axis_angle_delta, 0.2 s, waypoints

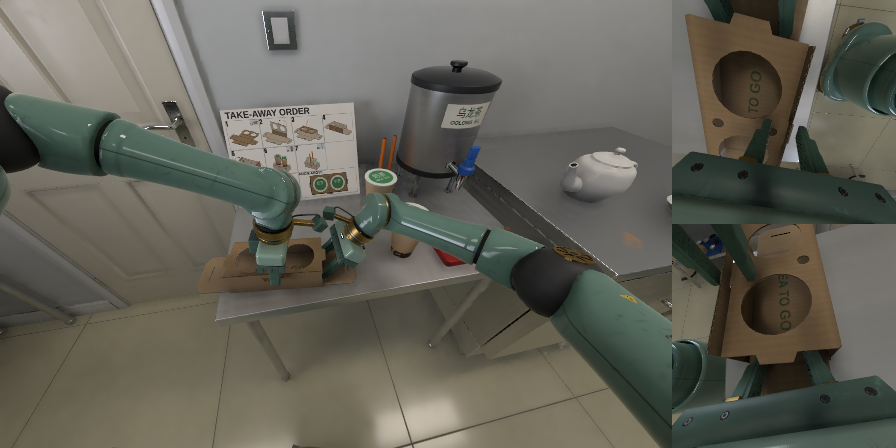R 516 102 17, -23 62 -75, 94 35 0, 48. L 443 184 72, -5 13 -99, -98 -21 2, 35. Base. Camera 184 13 488, 71 11 -69, 15 -99 0

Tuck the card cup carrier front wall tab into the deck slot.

right position: 0.1 0.0 -0.4; rotation: -0.89 -0.33 -0.31 0.4; gripper: 4.8
left position: -0.5 0.9 0.1; rotation: -0.91 -0.42 0.07 7.3; gripper: 0.0
base: 0.0 0.0 0.0
